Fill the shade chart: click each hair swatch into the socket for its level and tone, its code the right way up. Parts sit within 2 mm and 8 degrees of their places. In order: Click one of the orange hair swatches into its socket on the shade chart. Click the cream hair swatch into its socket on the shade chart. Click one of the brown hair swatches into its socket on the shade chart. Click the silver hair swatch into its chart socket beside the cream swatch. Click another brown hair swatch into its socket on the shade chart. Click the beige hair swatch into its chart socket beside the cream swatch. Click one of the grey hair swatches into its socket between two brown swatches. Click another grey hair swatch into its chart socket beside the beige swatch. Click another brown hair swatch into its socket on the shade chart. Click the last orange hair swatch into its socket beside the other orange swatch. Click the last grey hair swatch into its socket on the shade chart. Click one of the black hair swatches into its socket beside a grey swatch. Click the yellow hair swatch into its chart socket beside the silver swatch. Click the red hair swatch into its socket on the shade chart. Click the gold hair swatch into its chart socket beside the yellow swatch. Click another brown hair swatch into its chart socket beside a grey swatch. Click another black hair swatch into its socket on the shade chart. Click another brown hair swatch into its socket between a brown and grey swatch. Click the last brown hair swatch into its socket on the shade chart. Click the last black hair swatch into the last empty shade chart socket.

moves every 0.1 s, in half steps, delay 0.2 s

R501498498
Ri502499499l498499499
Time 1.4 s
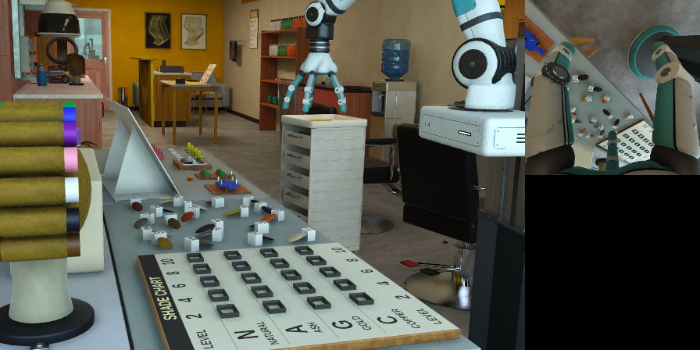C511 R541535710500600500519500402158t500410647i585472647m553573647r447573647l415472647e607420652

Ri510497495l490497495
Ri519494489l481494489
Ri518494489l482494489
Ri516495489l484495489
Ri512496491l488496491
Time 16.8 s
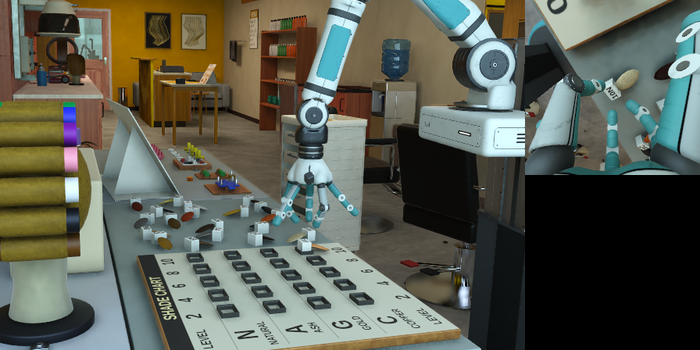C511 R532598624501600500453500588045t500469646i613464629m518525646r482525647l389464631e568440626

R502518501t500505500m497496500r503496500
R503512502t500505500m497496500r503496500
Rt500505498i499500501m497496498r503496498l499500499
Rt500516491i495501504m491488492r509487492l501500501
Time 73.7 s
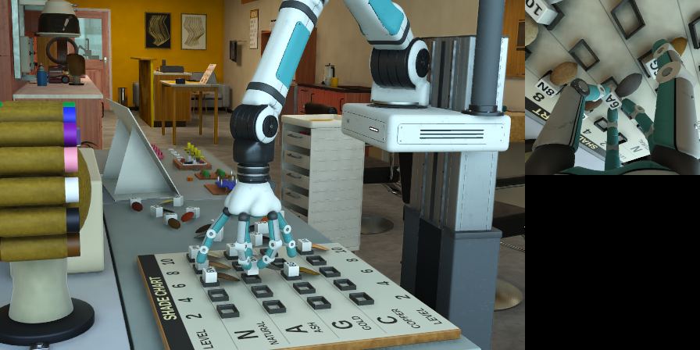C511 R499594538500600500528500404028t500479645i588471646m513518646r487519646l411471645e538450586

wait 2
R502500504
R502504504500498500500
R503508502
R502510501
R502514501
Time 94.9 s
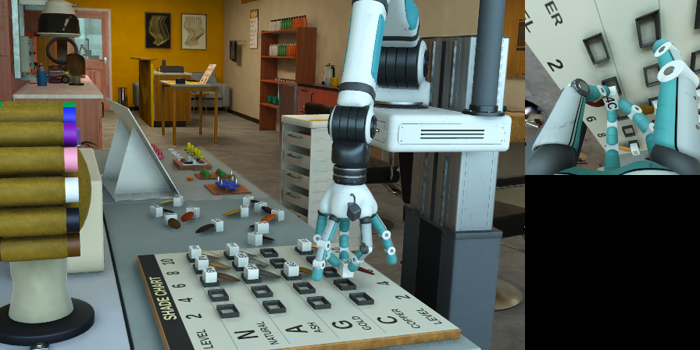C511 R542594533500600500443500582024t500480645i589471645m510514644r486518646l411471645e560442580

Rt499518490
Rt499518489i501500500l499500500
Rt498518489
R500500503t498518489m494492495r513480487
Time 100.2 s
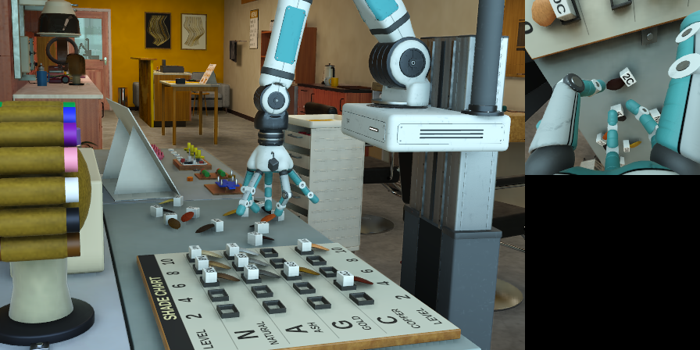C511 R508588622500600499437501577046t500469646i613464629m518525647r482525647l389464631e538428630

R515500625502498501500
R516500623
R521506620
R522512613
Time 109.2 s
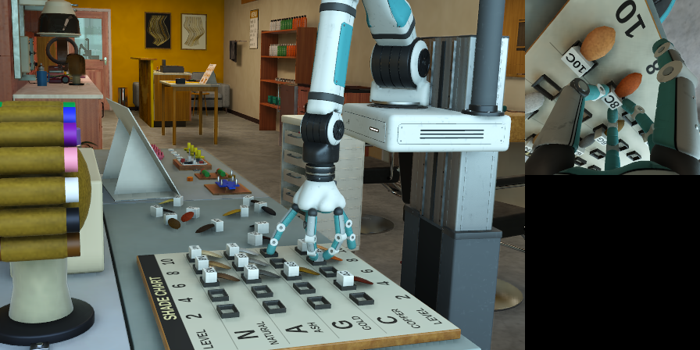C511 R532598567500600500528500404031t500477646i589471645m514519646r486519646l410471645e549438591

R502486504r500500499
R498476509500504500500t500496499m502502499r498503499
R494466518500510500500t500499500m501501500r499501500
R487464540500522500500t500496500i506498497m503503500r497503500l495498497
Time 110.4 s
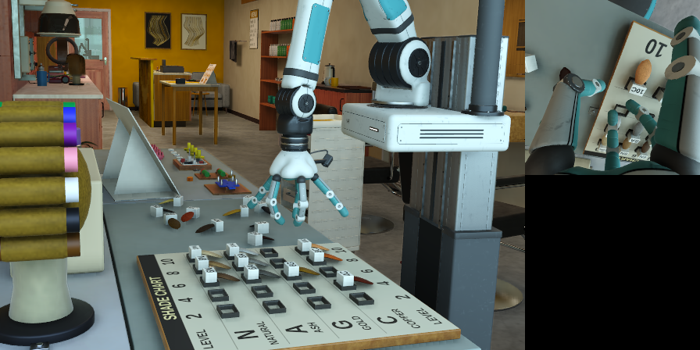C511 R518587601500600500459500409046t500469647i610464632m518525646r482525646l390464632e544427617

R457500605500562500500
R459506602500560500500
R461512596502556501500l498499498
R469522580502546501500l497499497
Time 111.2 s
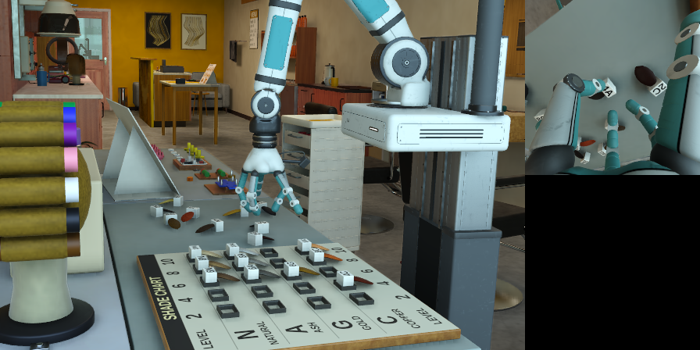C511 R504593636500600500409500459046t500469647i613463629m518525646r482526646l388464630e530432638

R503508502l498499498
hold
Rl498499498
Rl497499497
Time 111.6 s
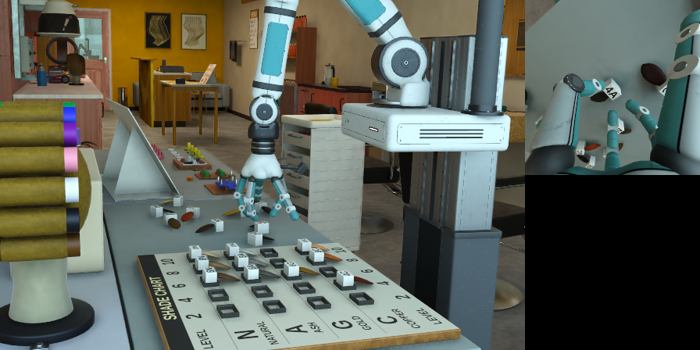C511 R503596637500600500408500461046t500469647i613463629m518525646r482526646l389464631e528434638

hold
R502500501l499500499
R502506501500498500500l499500499
R502514501500496500500t500502500m499499500r501499500
R500522503500496500500t500505500m497496500r503496500
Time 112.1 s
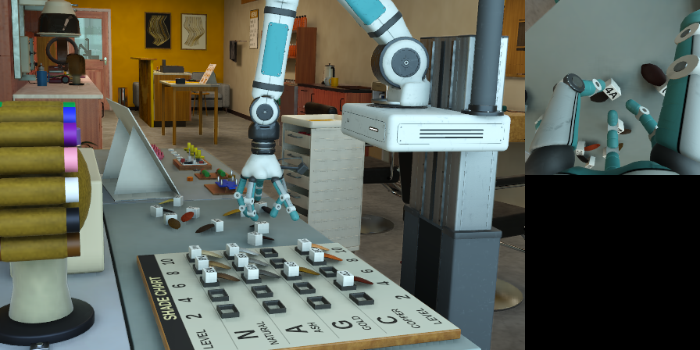C511 R503596637500600500408500460046t500469647i613463629m518525646r482526646l389464631e527435638

R500524503t500509500m495494500r505493500
R502518501t500505500m497496500r505492500
R502510501t500505500m497496500r503496500
R503504502t500501500m500499500r500500499
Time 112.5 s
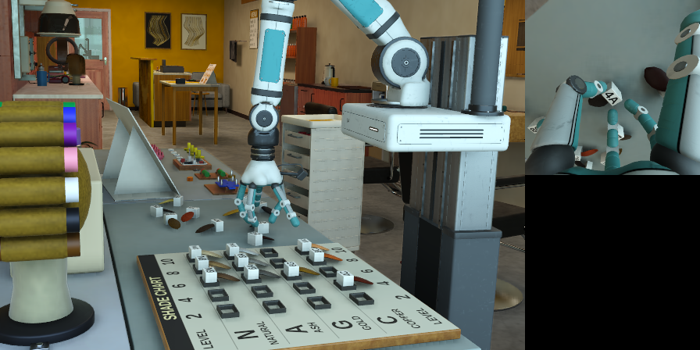C511 R503601637500600500409500458033t500476647i613463629m515520647r486520647l389464631e523439638

Rt500512494i498501502m494492495r506493495l500500499
Rt500522486i495502505m488484489r511484489l502501502
Rt500527482i494502505m485479485r514480486l505502504
R502494501t500521488i494502505m489484490r511484491l506502505
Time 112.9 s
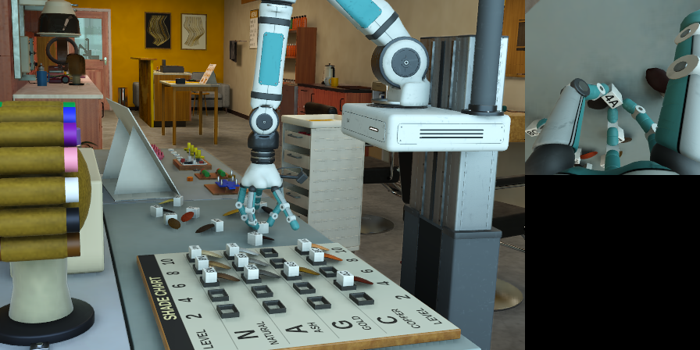C511 R503602637500600500409500458030t500478646i612464630m514519646r487519646l390464632e522439638

R503484500t500519489i494502505l506502505
R502468497500502500500i494502505l506502505
R502454491500504500500i494502505l504501503
R500448470500512500500
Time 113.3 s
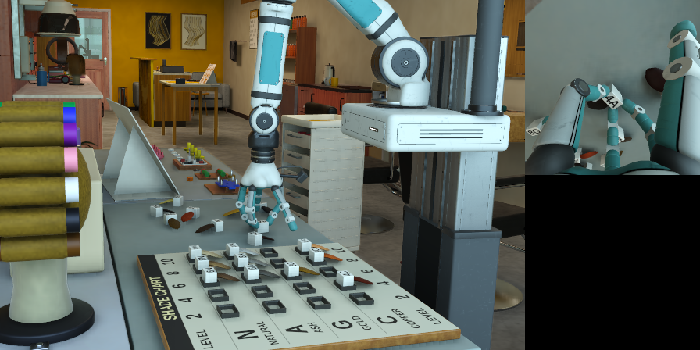C511 R503600636500600500409500458028t500479645i605466636m513519646r487519646l397467638e525436638

R502450448500522500500
R503462421500534500500t500521487m488483489r511483489
R503476401498542499500t500524485m487481487r513481487
R501488387498548499500t500527483m485478485r514479485
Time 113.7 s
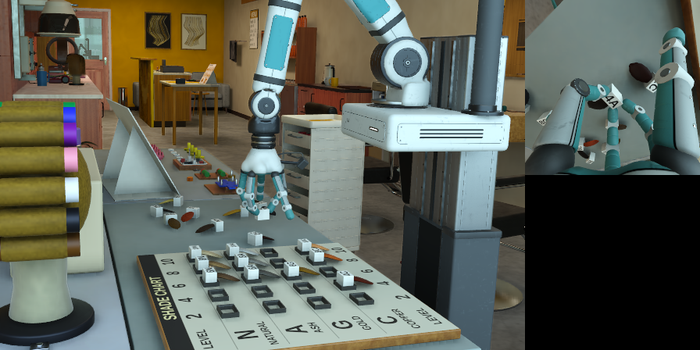C511 R504589626500600501404500474028t500479645i600468640m513519646r487519646l400467640e535429631

R501496384500550500500t500528481m485477484r515478484l501500500
R502500383499552502500
R503500381497552500500m485478484
R502500383497552500500l504501502
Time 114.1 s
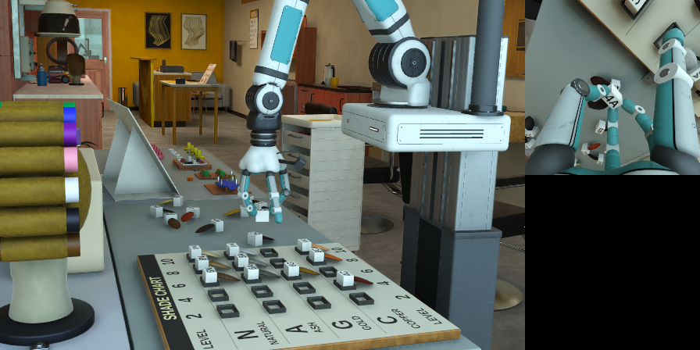C511 R504587604500600501400500505028t500479645i600468640m513519645r487518645l401468640e538430617

R502500383497552500500l506502503
R502500383497552500500
R502498383498552499500l505502503
R502498383498552499500l505502502
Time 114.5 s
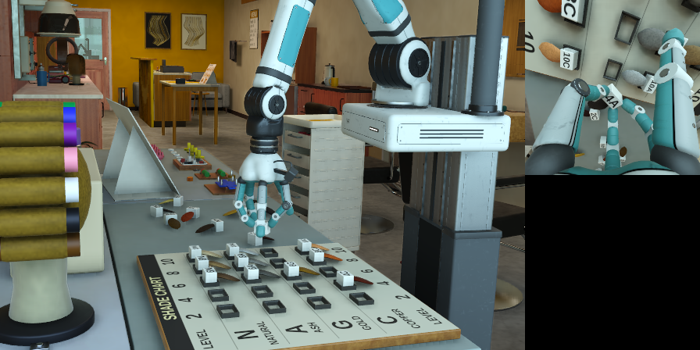C511 R504588578499600501409499542028t500479645i600468640m513519645r488518645l405469642e540434605

R502498383497550500500
R502500383497550500500
R502500386497552500500
R503502388497550500500
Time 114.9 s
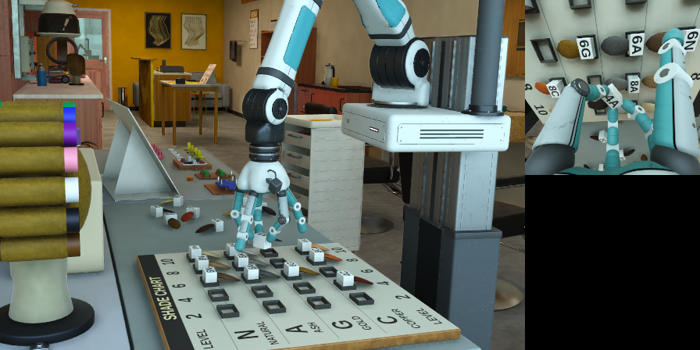C511 R504588553500600501431499573028t500479645i600468640m513519645r488518645l411471645e542441593

R502508396500546500500
R502514416500538500500
R500520437497528500500
R501518463497518500500
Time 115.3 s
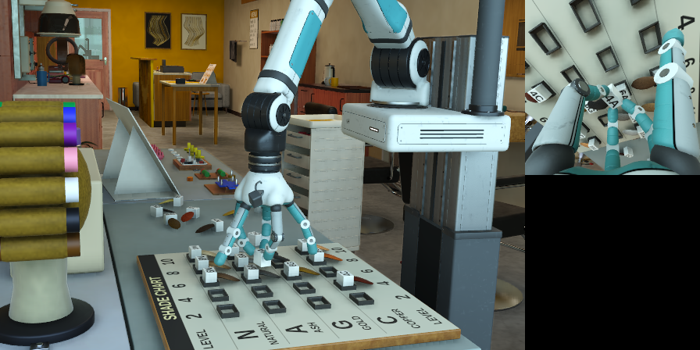C511 R504589529500600501461499592028t500479645i600468640m513519645r488518645l411471645e543450582

R502516484
R502510497499502502500t500523486i499500500m487481487r512481488l501500501
R502504501t500519489m489484490r510484490
hold
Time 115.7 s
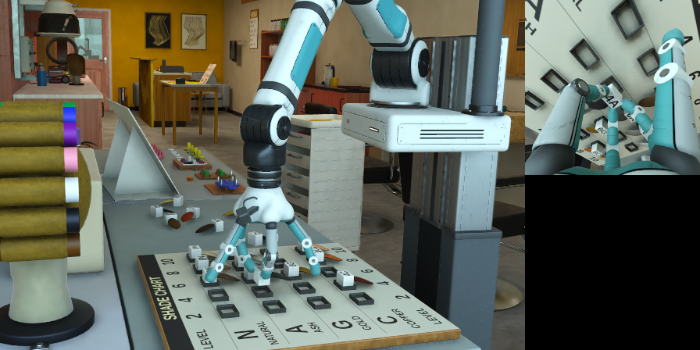C511 R504594522500600501471500596028t500479645i600468640m513519645r488518645l411471645e542455578

Ri497501502
Ri495502503r510484490
hold
hold
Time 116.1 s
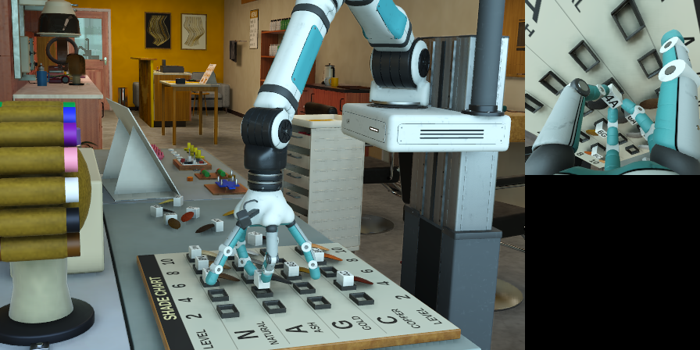C511 R504594521500600500471500596028t500479645i597468641m513519646r487518646l412471646e542455578

R503502502
R503506502500502500500i498500501l499500500
R503508502
R502510504
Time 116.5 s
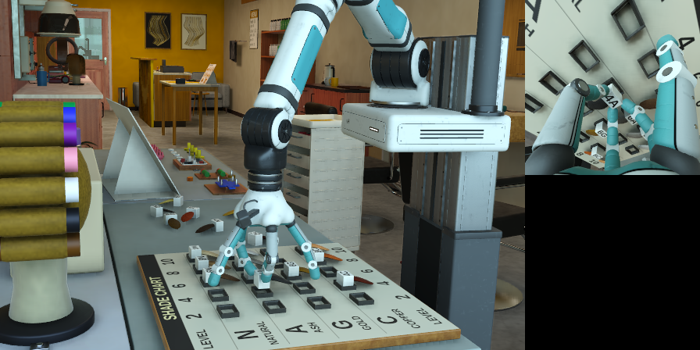C511 R504595522500600500472500596028t500479645i594470643m513519646r487518646l412471646e542456578

R500512503
R500514503
R502516501
R503520502t500521488m489483489r511483490
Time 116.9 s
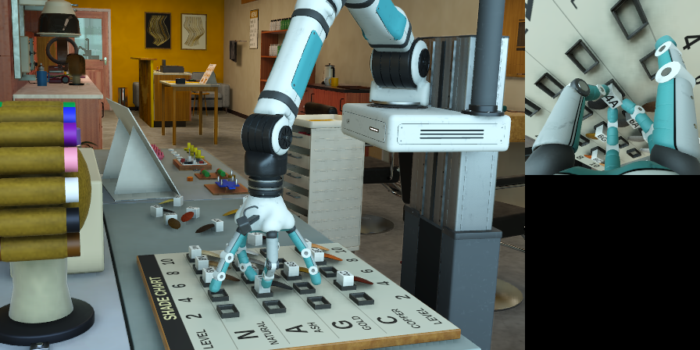C511 R504598522500600500472500596028t500479645i592470644m513519645r487518645l411471646e541457577

R502528504t500524486m487480487r512481488
R502534504t500527482m486479486r514480486
R502534504t500528481m485478485r515479485
hold
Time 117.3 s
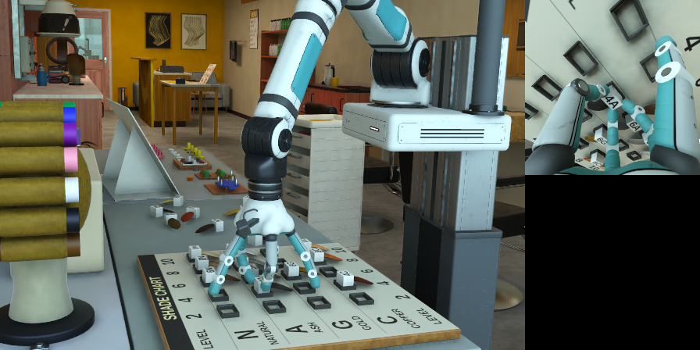C511 R504598521499600500472500596027t500479645i592470644m513519645r487518645l411471646e541459576

R502524504
R502512504m486478485
R502504504
R502498504
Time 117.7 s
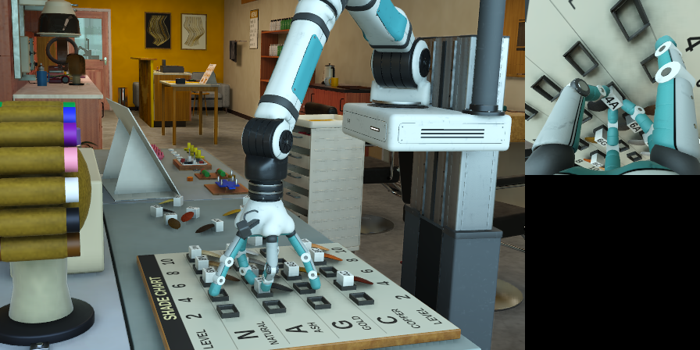C511 R504598521499600500472500596027t500480645i592470644m512519645r487519644l411471646e541458577

R502494504
R502494504
R502494504t500523485i498501501m488481488r512482488l501500500
Rt500520489i499501500m490484491r510484491
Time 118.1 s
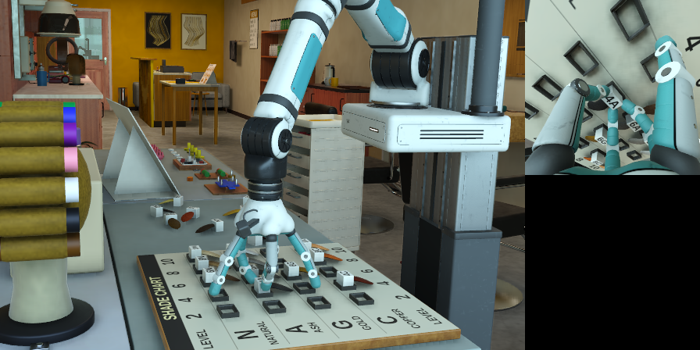C511 R504598521500600500472499596028t500480645i592470644m513519645r487519645l411471646e542458577

Rt500523486m488482489r512482489
Rt500526483i499500500m486480486r514480487
Rt500521487m489484490r511484490
Rt500508496m496494497r504495497
R502498504t500499500i501500500m500501500r500501500
Rm500501500r499501500
R503496502m500501500
R502492501t500500499i499500500m500501500r499501500
R502488504t500498499i499500500m502502499r498502499
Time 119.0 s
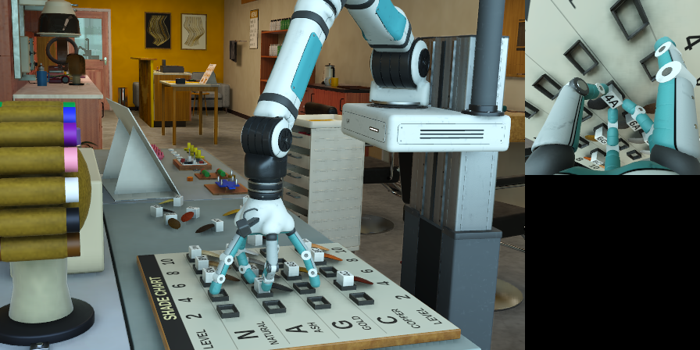C511 R504598522500600500472500596033t500476646i591470644m514521646r486520646l412471646e542457577

R501476511500502500500t500496499m503503499r498503499
R502466524500504500500t500499500m501501500r500501500
R499462547498508499500t500496501i506498497m502503501r498503501l494498497
R501464574500514500500t500496501i514496492r498502501l485495492
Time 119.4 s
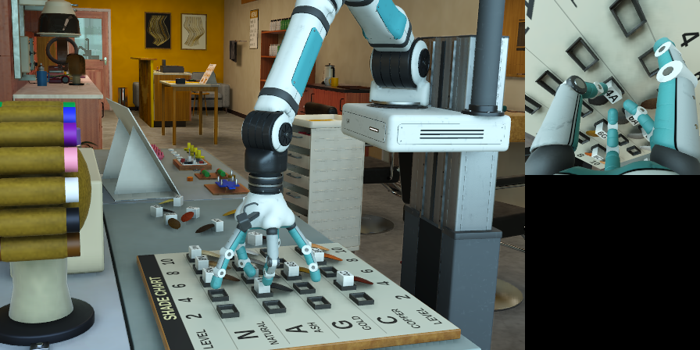C511 R504593524500600500474500596038t500474645i590471645m516523645r485522645l412471646e542453579

R500472601500518500500i515495490m502502501r497502501l482494489
R501484620500522500500i513496491r498502501l485495489
R499492628500524500500t500499500i510497492
R501496630500524500500i507498494l493498494
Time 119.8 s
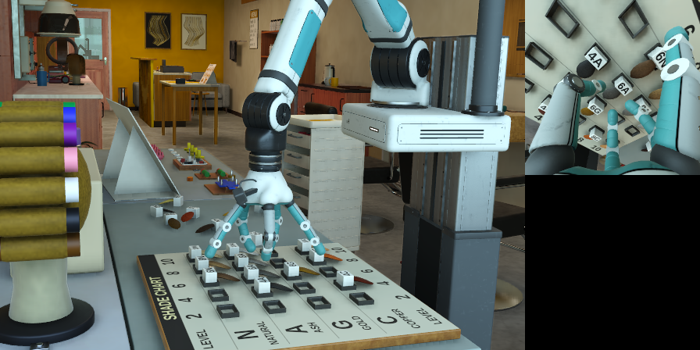C511 R504588543500600500486500599044t500470646i605466636m518525647r483524646l395466636e542443590

R501498630501524498500l495498496
R500498631503524500500i503499498l496499497
R500498631502524501500
R501498632502524501500
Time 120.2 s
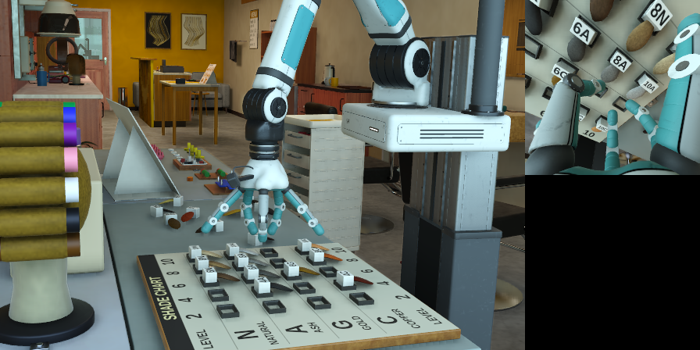C511 R504588571500600500504500600045t500469646i612464630m518525647r482525647l388463630e540435603

R501498632500524500500
R501500630500522500500
R500500631503522500500
R500498631503524500500
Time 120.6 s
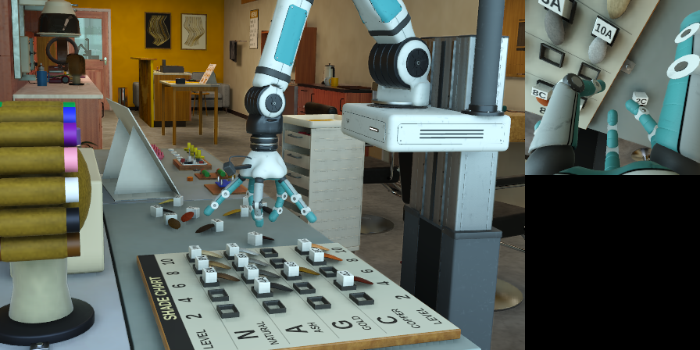C511 R504588599500600499522501598045t500469646i613464629m518525647r482525647l387463629e538430617

R500498631502524501500
R500500631502524501500
R500500631503524500500
R499498633503524500500
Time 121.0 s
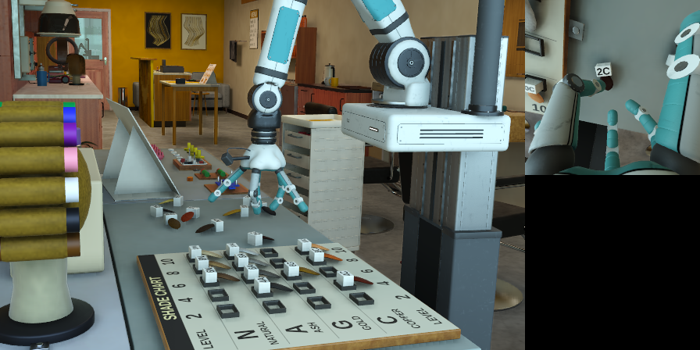C511 R504588626500600499539501592045t500469646i613464629m518525647r482525647l387463629e536429633

R499498633500524500500
R500498631500524500500
R499498633503524500500
R497500632503524500500
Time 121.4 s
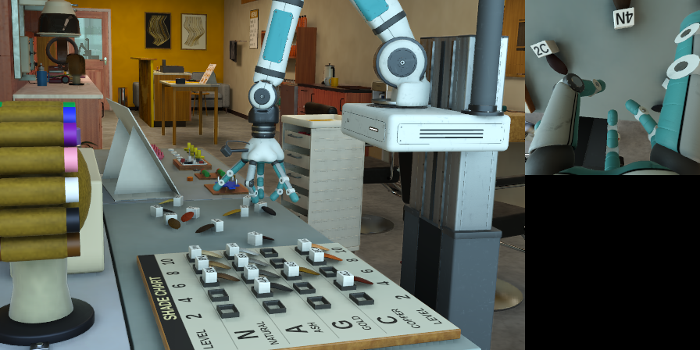C511 R504588654500600499555501584045t500469646i613464629m518525647r482525647l387463629e536429649

R498506627503522500500
R498512620503522500500
R499520600503518500500
R498528574502512501500
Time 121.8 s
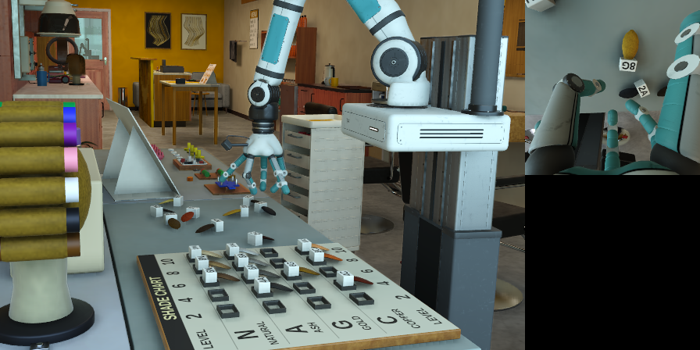C511 R503589684500600499570500572045t500469646i613464629m518525647r482525647l387463629e537432665

R499528544502508501500
R500524520
R501516506
hold
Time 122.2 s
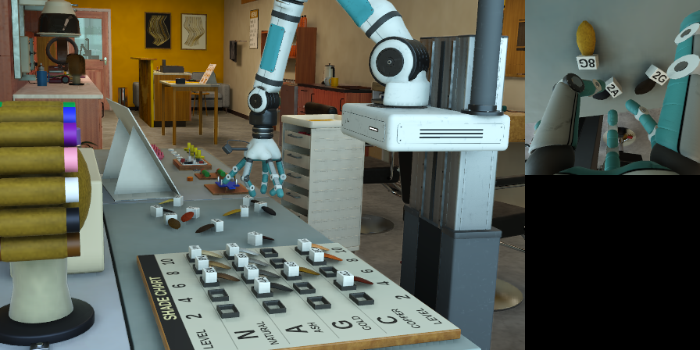C511 R503595692500600499573501568045t500469646i613464629m518525647r482525647l387463629e534437673

R500500500
hold
hold
hold
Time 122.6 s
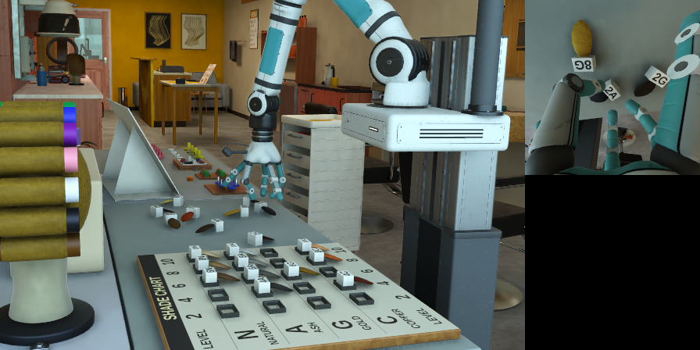C511 R503596692500600500573500568045t500469646i613464629m518525647r482525647l387463629e533438673

R503500500
R504500498
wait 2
R501498498
hold
R501500498
R502506501
